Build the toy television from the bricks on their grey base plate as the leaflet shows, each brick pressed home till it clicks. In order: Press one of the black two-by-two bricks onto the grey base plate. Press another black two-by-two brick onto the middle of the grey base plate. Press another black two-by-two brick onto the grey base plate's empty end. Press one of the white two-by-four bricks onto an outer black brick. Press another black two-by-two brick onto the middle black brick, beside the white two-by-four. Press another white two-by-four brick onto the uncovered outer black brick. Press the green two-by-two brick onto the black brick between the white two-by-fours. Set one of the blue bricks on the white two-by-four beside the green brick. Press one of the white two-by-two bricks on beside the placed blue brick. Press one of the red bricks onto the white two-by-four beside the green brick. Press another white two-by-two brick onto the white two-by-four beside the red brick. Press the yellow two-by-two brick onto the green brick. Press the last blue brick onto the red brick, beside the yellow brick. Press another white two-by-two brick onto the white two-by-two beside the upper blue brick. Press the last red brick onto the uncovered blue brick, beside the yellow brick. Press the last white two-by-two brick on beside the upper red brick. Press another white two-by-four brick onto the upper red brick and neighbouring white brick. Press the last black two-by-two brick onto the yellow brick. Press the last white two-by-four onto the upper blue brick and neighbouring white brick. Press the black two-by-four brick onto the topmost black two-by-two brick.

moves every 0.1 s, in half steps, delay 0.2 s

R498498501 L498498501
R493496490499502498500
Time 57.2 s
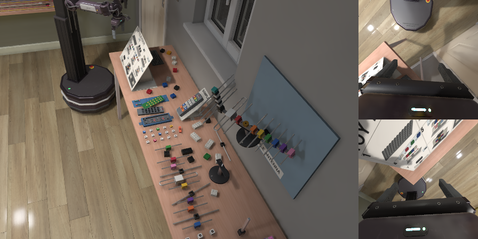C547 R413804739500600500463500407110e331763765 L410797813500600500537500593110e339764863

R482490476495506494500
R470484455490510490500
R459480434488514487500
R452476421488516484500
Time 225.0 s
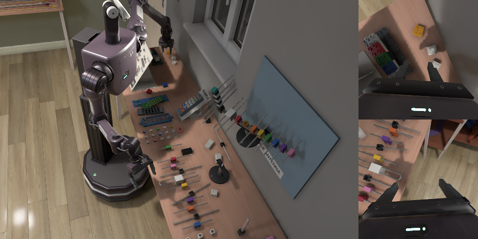C547 R485837455534588466429500429110e412815536 L505842748509597521597497474050e451722707

L547516472505534498500e530514504
L538524479504528500500
L522530487503516499500
L508532493
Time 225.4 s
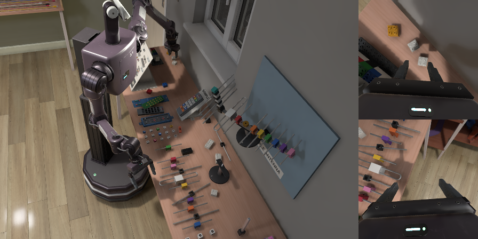C547 R485837455534588466429500429110e412815536 L518845742514596522586499449050e457725708

L501518498
hold
hold
hold
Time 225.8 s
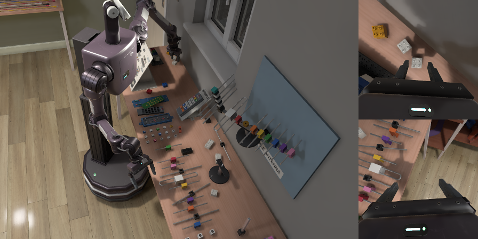C547 R485837455534588466429500429110e412815536 L521851740516596522582500443050e463728709

hold
L496514503500498500500
L496530504500496500500
L496532503500496500500
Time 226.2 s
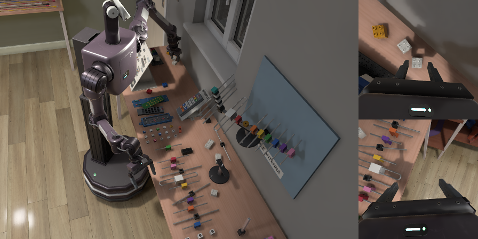C547 R485837455534588466429500429110e412815536 L521851740516596522582499443050e462728709

L497526501
L496514500
hold
hold
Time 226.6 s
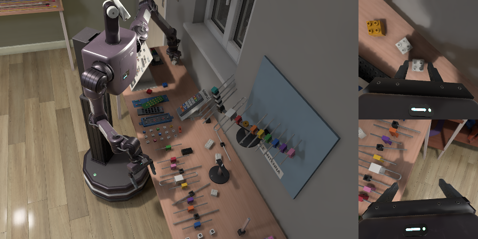C547 R485837455534588466429500429110e412815536 L521858741515596523583500445050e467731709

L498498499502500501470
hold
hold
hold
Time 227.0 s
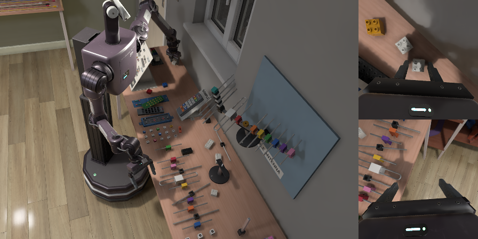C547 R485837455534588466429500429110e412815536 L521859741515596523583500445050e468731709

hold
hold
hold
hold
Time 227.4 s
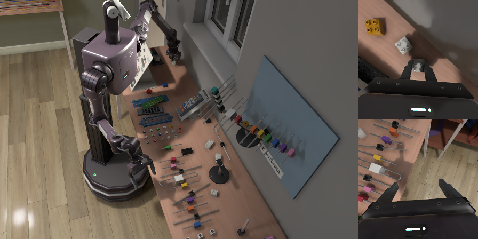C547 R485837455534588466429500429110e412815536 L521859741515596523583500445030e468731708

L498476499
L496452500
L487436504
L479428510498498499500e447472498
L470440519498486499500
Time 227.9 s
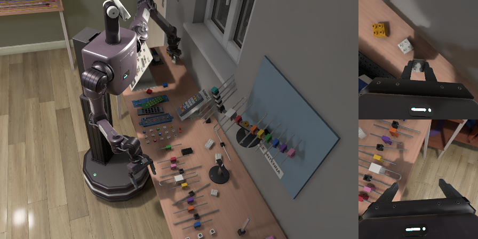C547 R485837455534588466429500429110e412815536 L520852741515596523583500445030e465728709

L461460525500472500500
L451474531500466500500
L442484536500464500500
L434486538500462500500
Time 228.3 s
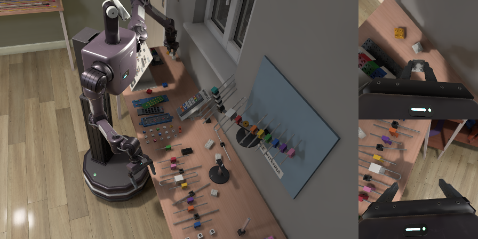C547 R485837455534588466429500429110e412815536 L513841746512596525590500457030e454723708

L433488540500462500500
L435488539500464500500e477502497
L434488538502464501500e477502497
L434488538500464500500e481500497
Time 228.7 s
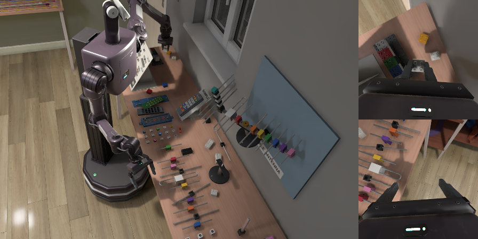C547 R485837455534588466429500429110e412815536 L499838755504596527599500485030e449721707

L433488540500462500500e483502498
L435488539500462500500e485506499
L436488537500464500500
L440496535502466501500
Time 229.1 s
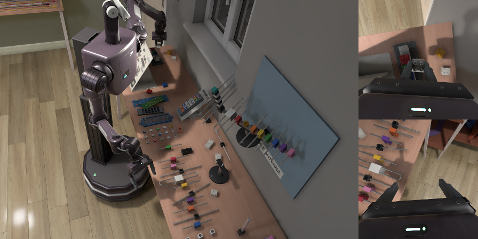C547 R485837455534588466429500429110e412814536 L485836764496596527599500514030e444721706

L447506529502470501500
L469518518500482500500
L486526506
L495518502
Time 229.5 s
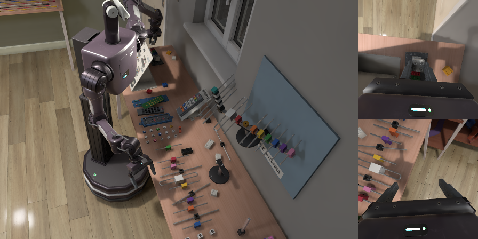C547 R484837455534588466429500429110e412814536 L472836771490596526593500537030e442723706

hold
hold
hold
hold
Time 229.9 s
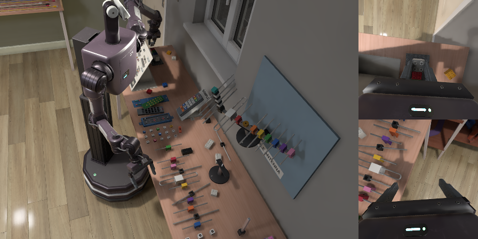C547 R485837455534588466429500429110e412814536 L472840772489596526592500538030e444726707

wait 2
L500514496
L499528493
L501528494
L499520493
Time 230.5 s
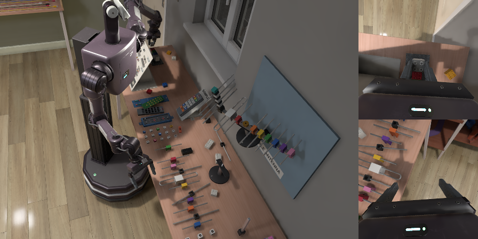C547 R485837455534588466429500429110e412814536 L472841771489596525592500538030e444726707

L501514494
L499508497
hold
L496502498
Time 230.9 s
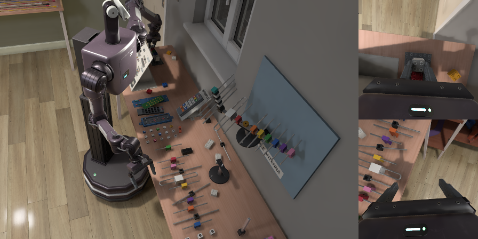C547 R485837455534588466429500429110e412814536 L472846770489596526592500538030e445729708

hold
hold
L498508499
L497516501
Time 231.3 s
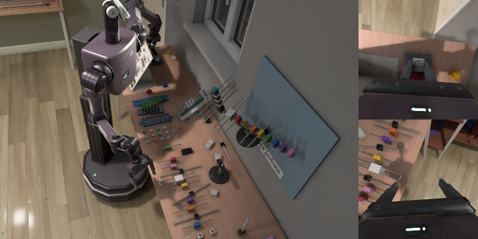C547 R485837455534588466429500429110e412814536 L472847770489596526592500538030e445729708

L497518501
L497522501
L497524501
L497522501
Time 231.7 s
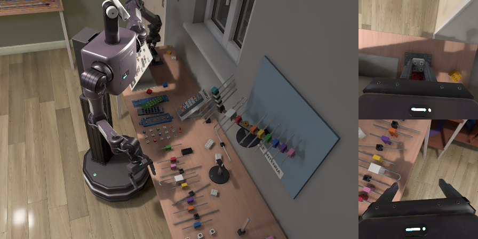C547 R484837454534588466429500429110e412814536 L472848770489596526592500538030e446730708

L498512499497500501500
L498502499
L498500499
hold
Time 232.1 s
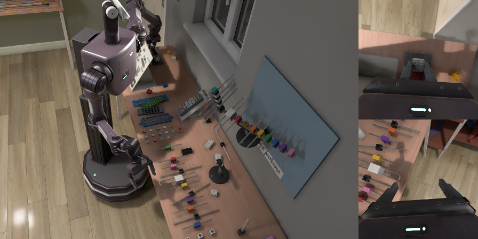C547 R484837454534588466429500429110e411814536 L472848770489596526592500538030e447730708

hold
L497500496500500500520
hold
hold
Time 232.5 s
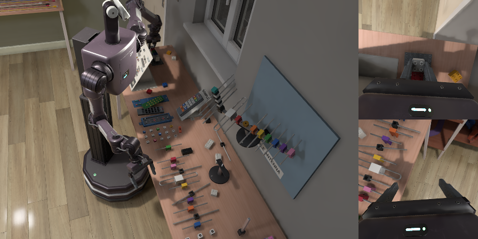C547 R485837455534588466429500429110e412814536 L472848770489596526592500538030e446730708

hold
hold
hold
hold
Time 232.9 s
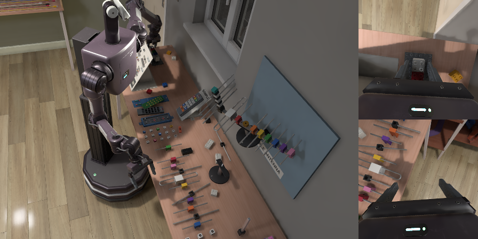C547 R485837455534588466429500429110e412814536 L472848770489596525592500538050e446730708

hold
L498478499e490494497
L500458500
L506452501500502500500
L517456502500508500500
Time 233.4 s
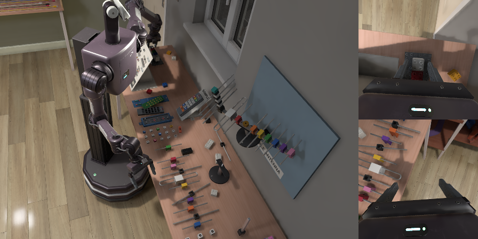C547 R485837455534588466429500429110e412815536 L472845770489596525592500538050e445729708

L530474504500520500500
L538492504500530500500
L547504504500534500500
L553510506500536500500
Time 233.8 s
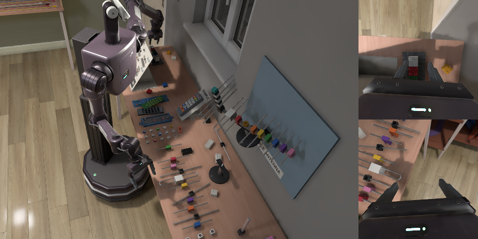C547 R484837454534588466429500429110e412815536 L477838771492596526596501528050e445724707

L555512507501536498500
L554512505501536498500
L554510505500536500500
L554512505500536500500
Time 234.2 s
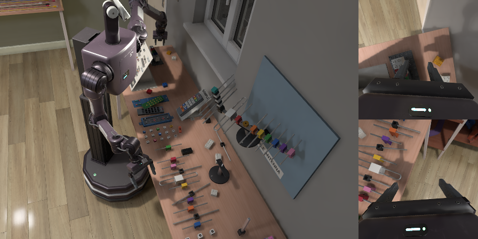C547 R485837455534588466429500429110e412815536 L489840772500596528600500501050e451725708

L551512506501536498500
L549512505501534498500
L543518504500532500500
L535526502500526500500
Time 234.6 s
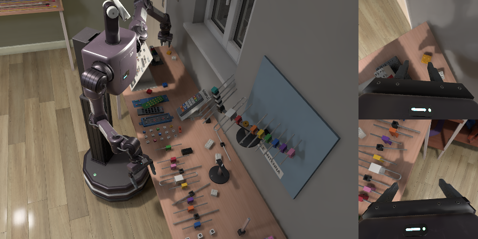C547 R485837455534588466429500429110e412815536 L502843774507596527596500473050e459728709

L520532501501514498500
L509530500e517530502
L501516498
L498504499500500500500
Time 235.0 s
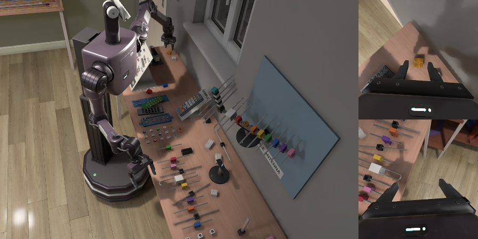C547 R485837455534588466429500429110e412815536 L509850775511596525591500458050e466733709

hold
hold
L496512498500498500500
L495528497500496500500
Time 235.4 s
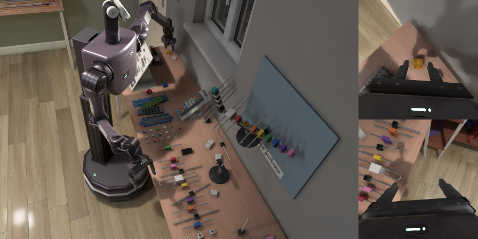C547 R485837455534588466429500429110e412815536 L509851775511596525591500458050e467735709

L496532498
L498526499
L498512499
hold
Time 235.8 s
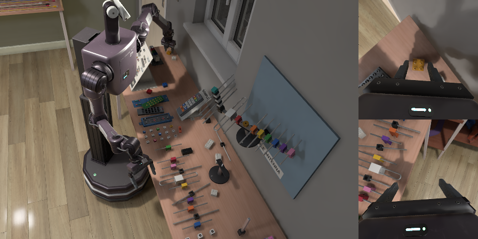C547 R485837455534588466429500429110e412815536 L509858774511596525591500459050e470738709

L496498498
L496498498501500498470
hold
hold
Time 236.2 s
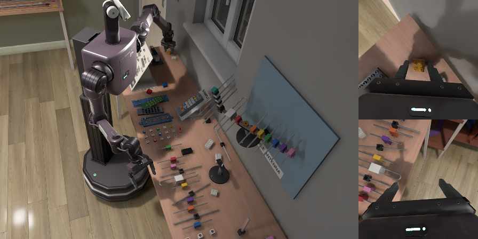C547 R485837455534588466429500429110e412815536 L508859775511596525591500459050e472739708

hold
hold
hold
hold
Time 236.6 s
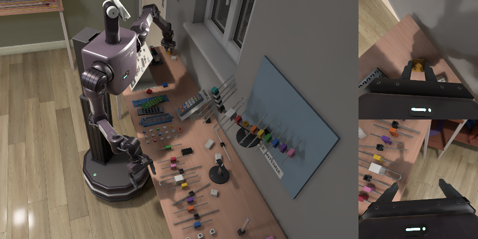C547 R485837455534588466429500429110e412815536 L509859774512596526591500459030e472739708

hold
L498476499
L496454498
L487434494
L481424488500498500500
L476434486498488499500
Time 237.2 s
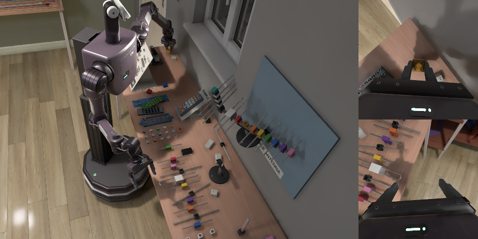C547 R485837455534588466429500429110e412815536 L508852774512596526591500459030e468736709

L472452484498478499500
L468466479500470500500
L463472477499464502500e464484495
L455476473499462502500e462486495
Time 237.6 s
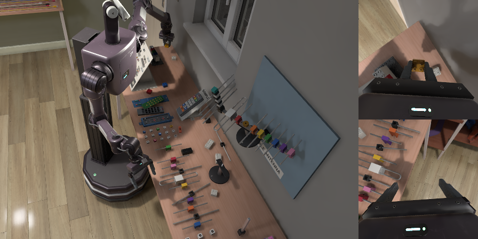C547 R485837455534588466429500429110e412815536 L503839771509596527596499471030e458726709

L452480471500462500500e461488494
L451480469500462500500
L451480469500462500500
L451480469500464500500
